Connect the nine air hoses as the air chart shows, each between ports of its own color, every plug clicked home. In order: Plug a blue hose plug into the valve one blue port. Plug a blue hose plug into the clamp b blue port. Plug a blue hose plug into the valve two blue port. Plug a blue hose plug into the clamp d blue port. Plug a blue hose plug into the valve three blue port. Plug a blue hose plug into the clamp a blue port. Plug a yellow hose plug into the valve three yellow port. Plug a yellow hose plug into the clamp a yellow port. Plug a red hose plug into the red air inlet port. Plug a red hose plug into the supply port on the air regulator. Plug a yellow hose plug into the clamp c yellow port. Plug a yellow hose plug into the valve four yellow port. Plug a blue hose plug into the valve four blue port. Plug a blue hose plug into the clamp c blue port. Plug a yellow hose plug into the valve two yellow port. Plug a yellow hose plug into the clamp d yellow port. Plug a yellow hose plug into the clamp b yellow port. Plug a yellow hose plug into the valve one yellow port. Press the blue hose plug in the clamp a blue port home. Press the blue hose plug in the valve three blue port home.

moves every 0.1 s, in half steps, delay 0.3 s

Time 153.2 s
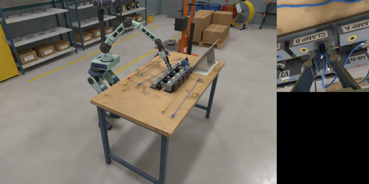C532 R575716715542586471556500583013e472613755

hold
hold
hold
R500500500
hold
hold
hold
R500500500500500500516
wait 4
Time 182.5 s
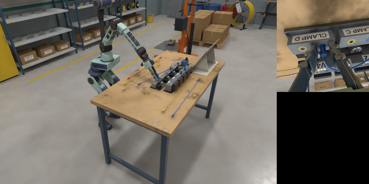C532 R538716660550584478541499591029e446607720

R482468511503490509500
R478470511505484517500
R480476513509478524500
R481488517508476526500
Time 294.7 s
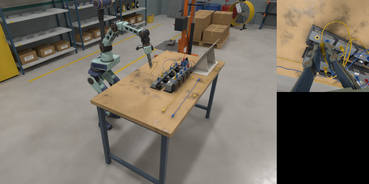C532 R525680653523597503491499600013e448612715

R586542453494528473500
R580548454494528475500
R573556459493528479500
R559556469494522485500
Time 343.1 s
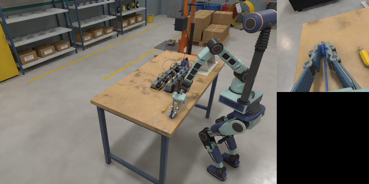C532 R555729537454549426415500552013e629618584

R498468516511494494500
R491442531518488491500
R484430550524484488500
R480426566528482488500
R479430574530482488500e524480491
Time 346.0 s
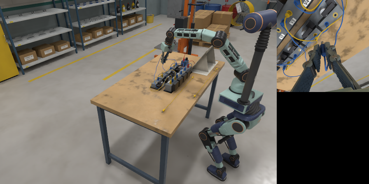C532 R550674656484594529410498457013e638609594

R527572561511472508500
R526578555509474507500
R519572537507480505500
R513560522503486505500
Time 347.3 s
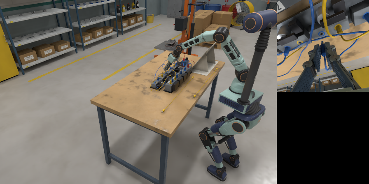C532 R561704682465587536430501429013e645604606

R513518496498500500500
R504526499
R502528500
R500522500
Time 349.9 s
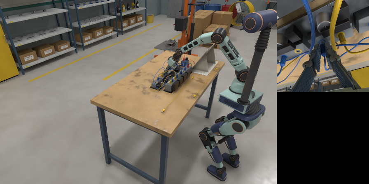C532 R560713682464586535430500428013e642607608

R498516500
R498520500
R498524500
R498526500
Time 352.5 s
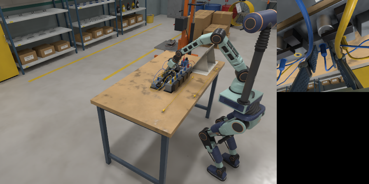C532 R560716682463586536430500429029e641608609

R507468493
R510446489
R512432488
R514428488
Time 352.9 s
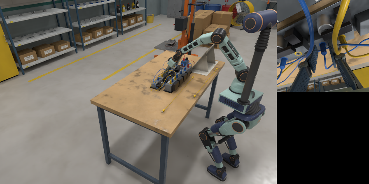C532 R561714681464586535430500428029e642607608

R512428486498502498500
R513432484495506495500
R510442475491512491500
R506458462486518486500
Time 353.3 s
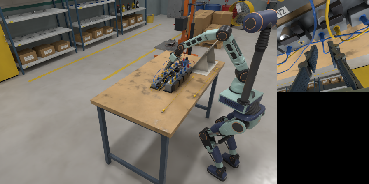C532 R564699679464586535430500429029e649601604

R500474449480524483500
R499486441478526483500
R498494437478526484500
R496496435478526484500
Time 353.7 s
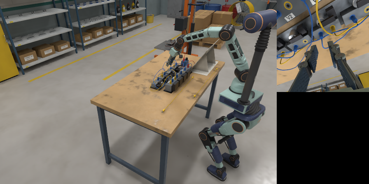C532 R566688672474592531423500436029e652599600

R494498432476526486500
R495500430476524488500
R497500431476524488500
R495500430475526490500
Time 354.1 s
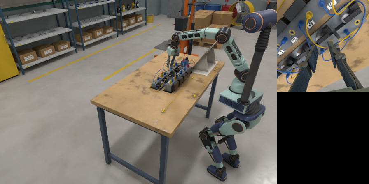C532 R565686658491598518412500453029e645603598

R495502430473526492500
R495502428473526494500
R495504428473526494500
R493504426472524496500
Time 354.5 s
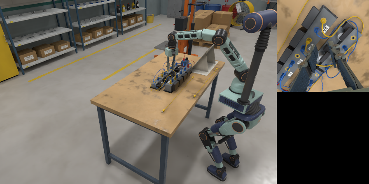C532 R564685642500600501404501471029e640607598

R493504426472524498500
R493504426472524498500
R493508428472524500500
R491512426472526500500e507494491
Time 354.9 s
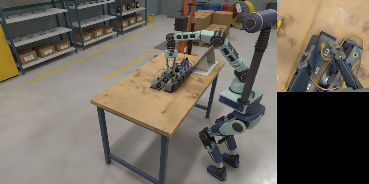C532 R563686626503598480401501489029e638609599

R491516426471526502500e508492489
R489522425471524504500
R491528430473524506500
R490534432473524506500
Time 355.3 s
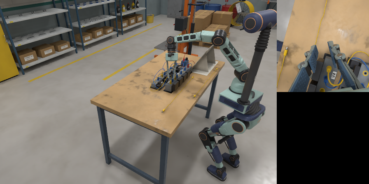C532 R561688609498592460400501508029e639608598

R488540433473522506500
R487546439472522508500
R487550441472524510500
R488554444472522512500
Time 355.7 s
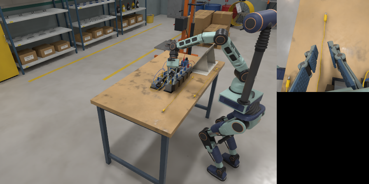C532 R559695594486581443403501526029e642605597

R488558450474522514500
R487562453474522514500
R490558462478518513500e468530509
R490554470484514510500
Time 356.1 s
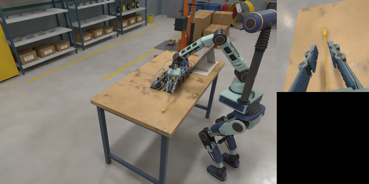C532 R556706581469565431409502542029e641606598

R491546476491508507500
R494534487495504503500
R497520493
R499508496
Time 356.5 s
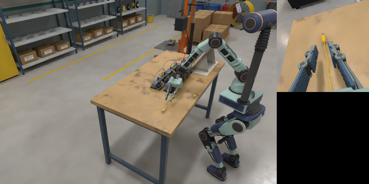C532 R553718573455551427415502553029e634612601

R500502498
hold
hold
R489502482500500502495
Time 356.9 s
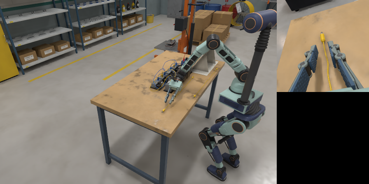C532 R552722571454550427416501554029e631616602

R477506464500502502500
R471508453
R471508453502504500500
R476514460
R481520469
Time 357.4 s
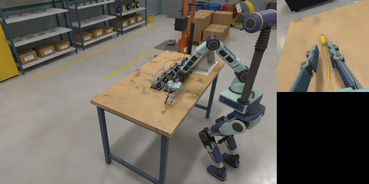C532 R550723567453549427416501554024e630616600

R489524482
R493520491
R497516493
R497510495
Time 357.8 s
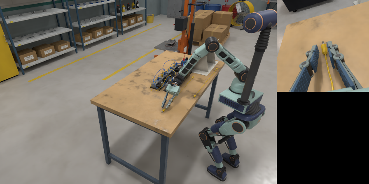C532 R544726559452550428417500555024e627619597

R498506498
hold
hold
R498504498500500500490
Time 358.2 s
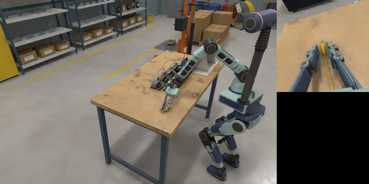C532 R543729557452550428417500555024e625622596

R498504498500500500490
R500504500500500500490
R500504502500500500485e499502492
hold
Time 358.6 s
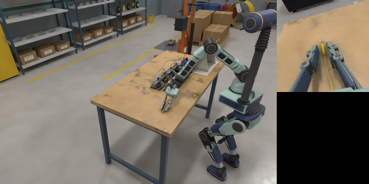C532 R543729556452549428417500555019e625622596

hold
hold
hold
R502486498505498497500
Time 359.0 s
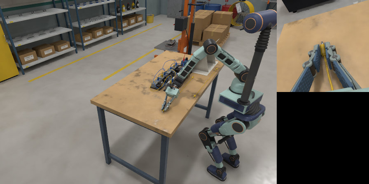C532 R543729556452549428417500555013e625622595

R507466491507492495500
R516438476511486494500
R522420463515480492500
R528414452518476491500
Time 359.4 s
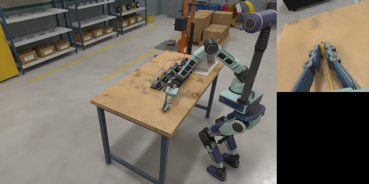C532 R543727556453551428416500554013e626621595

R531414446518476491500
R533416446517476493500
R537416447517476493500e546468463
R540414452519476493500e546470465
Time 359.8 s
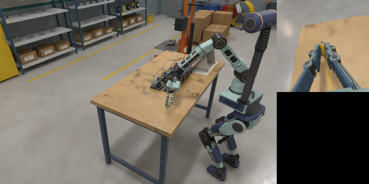C532 R549710547468562429409500541013e636610589

R543414454519476495500
R546414465517478495500
R552414476517478495500
R559418495519476497500
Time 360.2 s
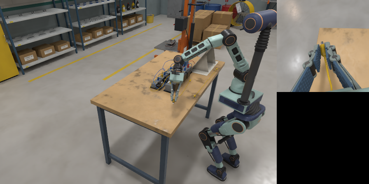C532 R558691536484574434403500524013e647602581

R562426516519476497500
R565440540517478497500
R565454563518478499500
R561470580518478499500
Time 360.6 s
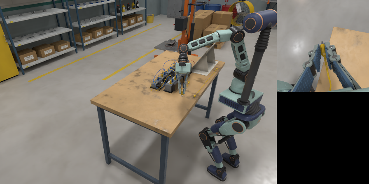C532 R570673533496583444400500507013e657597579

R553482589518478499500
R546494594518478499500
R542502597520478501500
R537508601520478503500
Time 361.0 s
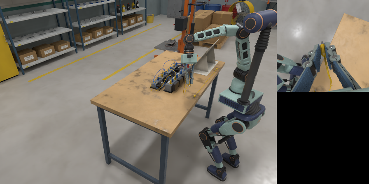C532 R583664548503590456400499491013e667592583

R534512604522480503500
R527514603522480503500
R523518603522480503500
R521522602519480505500
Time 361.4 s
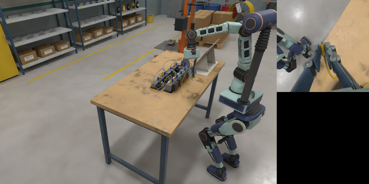C532 R592664569507595470403499476013e674590587

R518524604521482507500
R514526603521482507500
R508528604521482509500
R505528602521482511500
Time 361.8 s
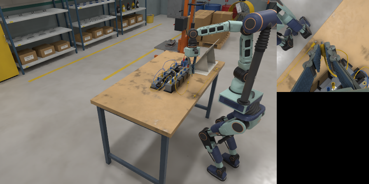C532 R597668592506599486407500462013e679588591

R503532602523482512500
R499534601522484514500
R495536600522484514500
R493538600524484516500
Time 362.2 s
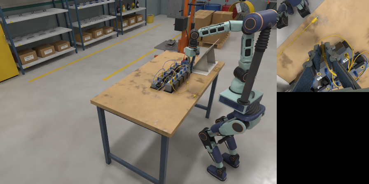C532 R599675615499600502413500450013e683588593

R491542598524484518500
R490544594522486517500
R487548595524486518500
R487550587521486519500
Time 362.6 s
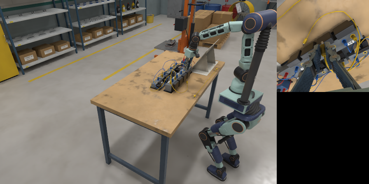C532 R598683637487598518420501440013e684587594

R488554577519486519500e471506502
R489552561516490517500
R489546543513494510500
R496534526
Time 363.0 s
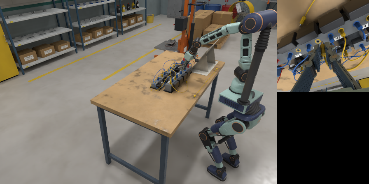C532 R595694658472591531427501432013e681588596

R498524512502500502500
hold
R500504500
hold
